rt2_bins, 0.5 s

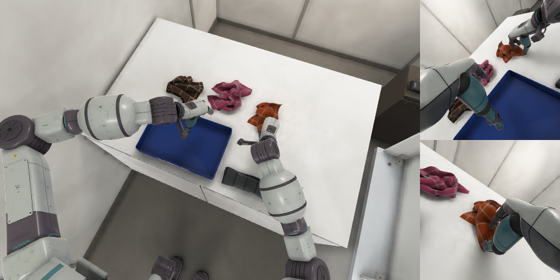R 881 -88 834, 23 1 -97, 97 1 23, 23, tips 21 27 153, 22 87 155, 9 55 93. L 745 181 953, -1 0 -100, -94 35 1, 86, tips 21 14 152, 22 -130 153, 9 -54 93. Base. Camera 404 -83 1847, 30 20 -93, 45 -89 -4

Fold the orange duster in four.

0 127 128 124 127 157 128 254 130 147 125 131 110 124 128 127 125 128 128 128 128 128 128 71 128 128 128 128 128 128 128 128 128 128 128 128
